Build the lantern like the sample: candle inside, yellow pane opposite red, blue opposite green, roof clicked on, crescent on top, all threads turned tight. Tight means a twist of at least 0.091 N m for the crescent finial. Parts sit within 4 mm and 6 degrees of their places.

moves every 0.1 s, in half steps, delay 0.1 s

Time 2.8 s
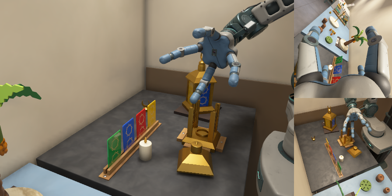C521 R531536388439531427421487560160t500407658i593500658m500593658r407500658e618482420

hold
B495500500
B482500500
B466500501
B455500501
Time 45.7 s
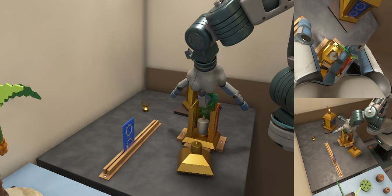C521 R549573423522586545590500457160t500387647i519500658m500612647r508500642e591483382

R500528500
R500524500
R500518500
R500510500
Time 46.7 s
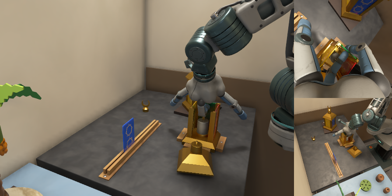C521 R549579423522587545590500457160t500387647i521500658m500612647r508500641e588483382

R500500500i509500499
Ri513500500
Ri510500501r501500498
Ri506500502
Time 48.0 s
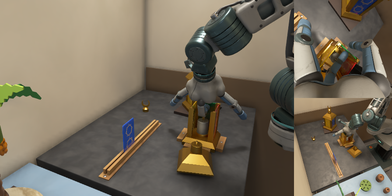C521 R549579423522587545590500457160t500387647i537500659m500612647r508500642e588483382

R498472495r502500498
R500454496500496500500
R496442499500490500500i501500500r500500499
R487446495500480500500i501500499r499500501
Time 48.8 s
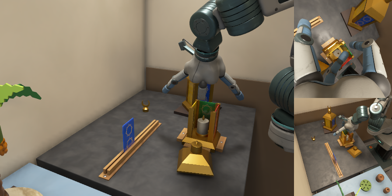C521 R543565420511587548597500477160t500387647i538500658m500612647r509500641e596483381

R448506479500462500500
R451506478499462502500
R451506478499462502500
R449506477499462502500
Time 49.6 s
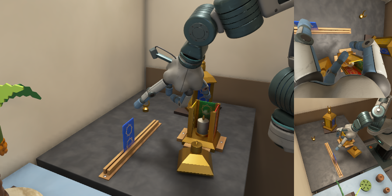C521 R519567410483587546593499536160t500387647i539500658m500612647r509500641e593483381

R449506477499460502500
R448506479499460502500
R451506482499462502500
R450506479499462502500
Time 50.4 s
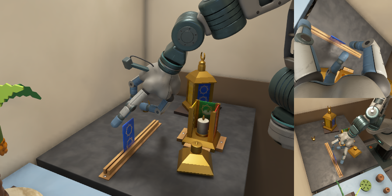C521 R498570401462587531562499579160t500387647i539500658m500612647r509500641e587483383

R468524488497468501500
R483518494499482502500
R494506498499494502500
hold
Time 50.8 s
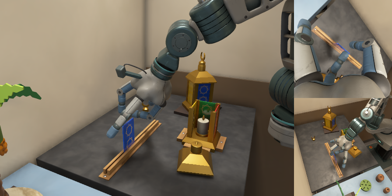C521 R491574398455587521543500590160t500387647i539500658m500612647r509500641e583484385

hold
R502500501500500500500
R502510501
R502526505
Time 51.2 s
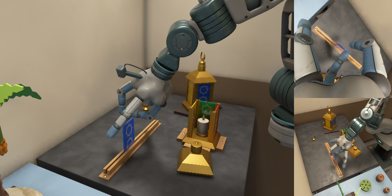C521 R491574398455587521543501590160t500387647i539500658m500612647r509500641e584484385

R502538507501500498500
R502542505
R499536502
R497526501
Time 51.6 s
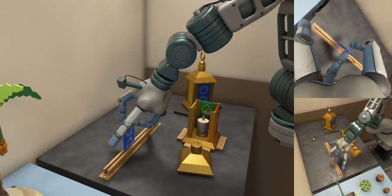C521 R491582399456587521543500590160t500387647i539500658m500612647r509500641e580485385

R497516501
R497506501
hold
hold
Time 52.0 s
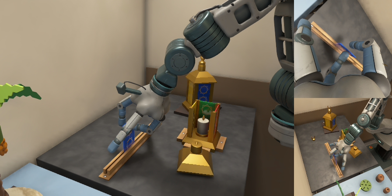C521 R491585400456587521543500590160t500387647i539500658m500612647r509500641e577485385

hold
Ri491500502
hold
Ri490500501
Ri487500499
Ri488500498
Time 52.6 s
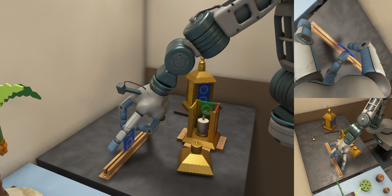C521 R491585400456587521543500590160t500387647i532500659m500612647r509500641e577485385

hold
Ri495500499
Ri492500498
Ri490500497
Ri488500496r501500500
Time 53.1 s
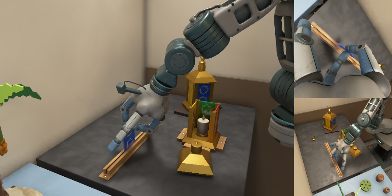C521 R491585400456587521543500590160t500387647i520500659m500612647r508500641e577485385

Ri487500494r502500500
Ri486500493r503500499
hold
R500492500
R500472500500502500500
R503454499500512500500
R511448500500526500500
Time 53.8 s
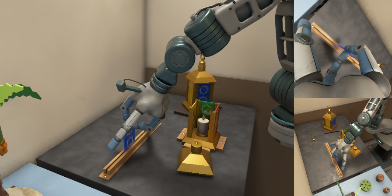C521 R491582400456587522544500590160t500387647i519500659m500612647r508500642e579485385

R519452501500536500500
R529458502500540500500
R537464505500540500500
R541470504502538501500
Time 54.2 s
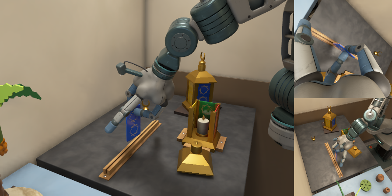C521 R495572400462587531563500578160t500387647i519500659m500612647r508500642e583484381

R545474506503540499500
R545476506501540498500e507498492
R545478506501540498500
R546478508500538500500
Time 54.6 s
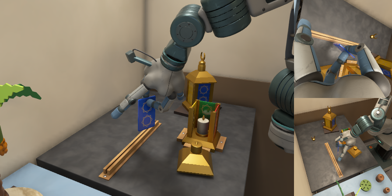C521 R504566401472587541582500557160t500387647i519500659m500612647r508500642e587483379

R547478505500538500500
R547478506501540498500
R547478506501540498500
R545478506501538498500
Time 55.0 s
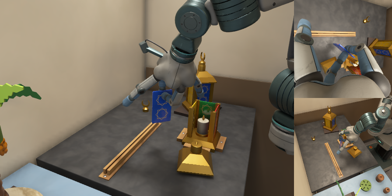C521 R515561403484587547595501531160t500387647i519500659m500612647r508500642e588483377

R547476506501538498500
R546478508501540498500
R545478506501540498500
R546478508501540498500
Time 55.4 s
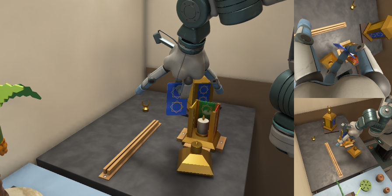C521 R525556404498587549600501503160t500387647i519500659m500612647r508500642e588483374

R546478508501538498500
R546480508503538499500
R545486506503538499500e487502478
R542496507501536498500e488502474
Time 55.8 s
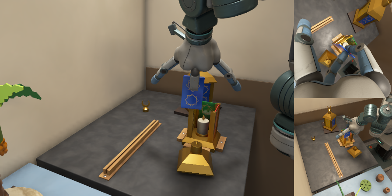C521 R535552406512587548597501475160t500387647i519500659m500612647r508500642e586483372

R532502505501528498500e492500482
hold
hold
R500500500
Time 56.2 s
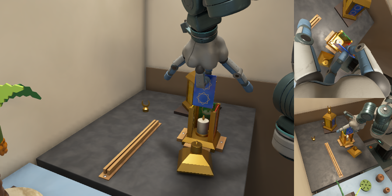C521 R542551407521587545590501457160t500387647i519500659m500612647r508500642e585483369

hold
hold
R499504502
R499510502498500499500
R499514502e503500492
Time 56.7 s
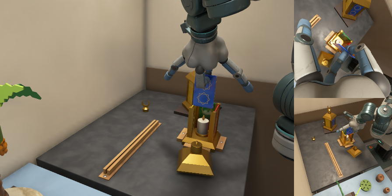C521 R542552407521587545590500457160t500387647i519500659m500612647r508500642e585483369

R500516500e504500489
R501520498
R499524502
R501530503
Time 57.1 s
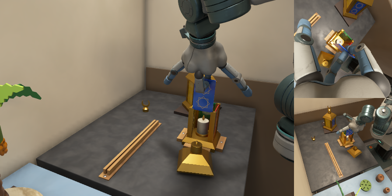C521 R542555407522587544590500457160t500387647i519500659m500612647r508500642e586483368

R501534498
R500536500
R499540502
R500544500
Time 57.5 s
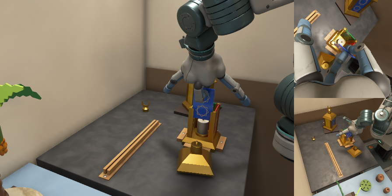C521 R542562407522587544590500457160t500387647i519500659m500612647r508500642e586483368

R501544498
R500542500
R500538500
R500532500
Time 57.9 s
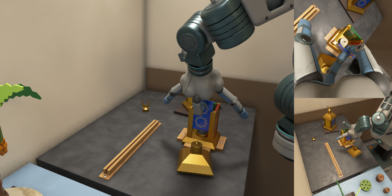C521 R542572407522587544590500457160t500387647i519500659m500612647r508500642e585483368

R500526500
R500522500e491502490
R500520500e489502483
hold
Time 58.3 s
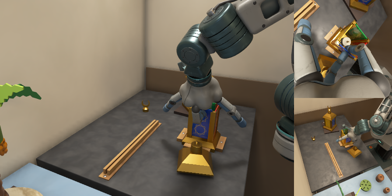C521 R542577407522587544590500457160t500387647i519500659m500612647r508500643e583483368

hold
R501502503
hold
hold
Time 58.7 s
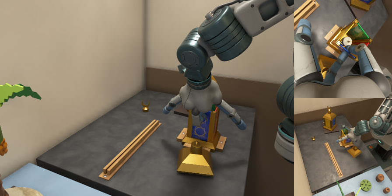C521 R542579407521587544590500457160t500387647i519500659m500612647r508500642e582483366

Rt500517510i510500500m500485509r501500498
Rt500522510i509500499m500487507r502500497
Rt500523509i509500499m500484508r502500497
Rt500519505i511500500m500488505r502500498
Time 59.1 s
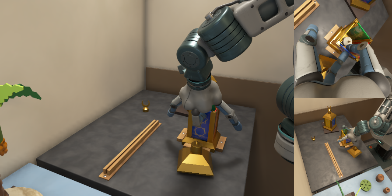C521 R542580407521587544590500457160t500405656i526500658m500601654r509500641e582483366

Rt500519502i515500501m500488504r502500499
Rt500517501i515500502m500491503r502500500
Rt500515498m500492501
Rt500511498m500492501r501500501
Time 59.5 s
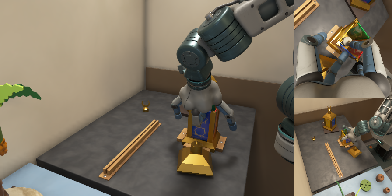C521 R542579407521587544590500457143t500427659i540500659m500589658r509500641e582483366

Rm500493500
Rm500492501
Rm500492500
Rm500492500r499500499
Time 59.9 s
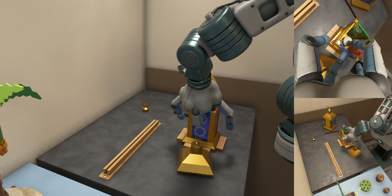C521 R541579407521587544590500457122t500438657i544500660m500579659r509500642e582483366

Rm500492500
R500494500m500492499r499500498
R499480497m500492499
R498464495m500493499
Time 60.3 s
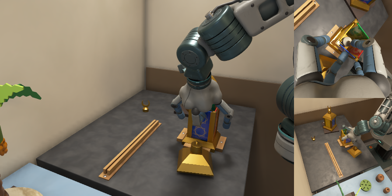C521 R542579407521587544590500457113t500438657i544500660m500570659r508500641e582483366

R499452497500496500500i501500499m500495499r500500501
R499452497502486501500i502500498
R501464496504474501500
R501474492504466500500i502500499
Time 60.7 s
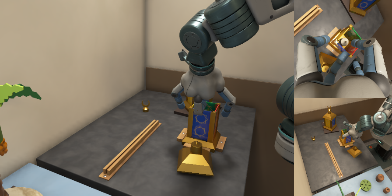C521 R541569406517587546593501463106t500438657i546500659m500562658r508500641e587483366

R499480487504464500500r501500500
R498484482504464501500
R497490480504464501500
R496494477504464501500
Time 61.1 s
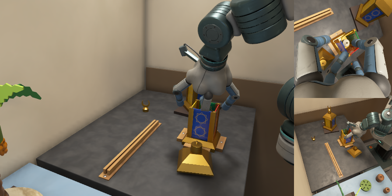C521 R541565403504586551599502489105t500438657i547500658m500562658r509500641e597483365

R494500475504464501500
R496504475504464501500
R497506480504468501500e539510497
R494506481504470501500e540508455
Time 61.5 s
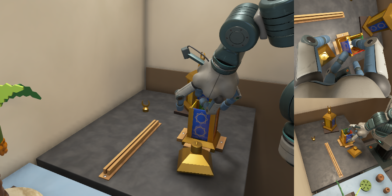C521 R539565399491584553599503513105t500438657i547500658m500562658r509500641e607485367

R495504483502476501500e535506415
R499502485502480501500e530502402
R500502489501482503500e523500419
R500504489503482503500e520500435
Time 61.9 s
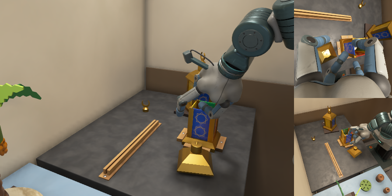C521 R538566395479583552594503533105t500438657i547500658m500562658r509500641e614486352

R499508487504476501500e519500430
R498510482504468501500e518498421
R499510480504464501500e515496425
R499512480504464501500e510494438
